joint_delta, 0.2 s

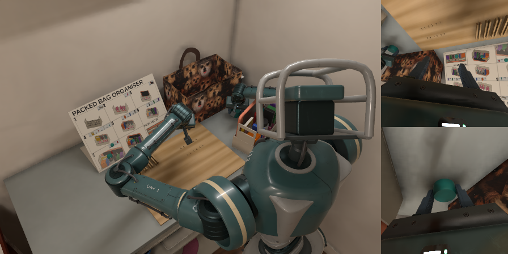R joints 70 39 -91 60 62 -63 73, 611 -364 27, 26 -23 -94, 67 74 0, 52. L joints 77 30 -78 105 58 -78 48, 522 41 212, 45 -22 -86, 44 90 0, 71. Torso joints 434. Base. Camera -213 490 1102, 58 -40 -72, -56 -83 1

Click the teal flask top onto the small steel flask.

R513527517482522496443490 B500500500
